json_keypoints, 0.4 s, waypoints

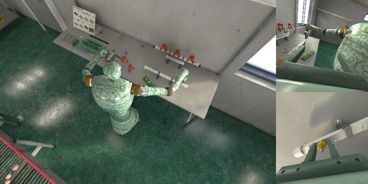R 405 -664 942, -1 0 -100, 50 87 -1, 35. L 380 54 1160, -30 -95 -7, -95 30 5, 110. Base. Camera -506 -406 2437, 41 12 -91, 23 -97 -2
{"right": {"points": [405.9, -663.1, 1062.2, 391.4, -687.6, 942.4, 419.0, -639.6, 942.0]}, "left": {"points": [415.5, 167.9, 1168.3, 317.7, 72.9, 1163.3, 441.7, 34.5, 1156.6]}, "base": [0.0, 0.0, 0.000]}

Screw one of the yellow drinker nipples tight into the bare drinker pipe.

{"right": {"points": [406.7, -663.0, 1063.8, 398.5, -690.3, 944.0, 413.7, -637.1, 943.7]}, "left": {"points": [415.5, 168.1, 1168.2, 317.7, 73.0, 1163.3, 441.7, 34.7, 1156.6]}, "base": [0.0, -0.2, 0.000]}
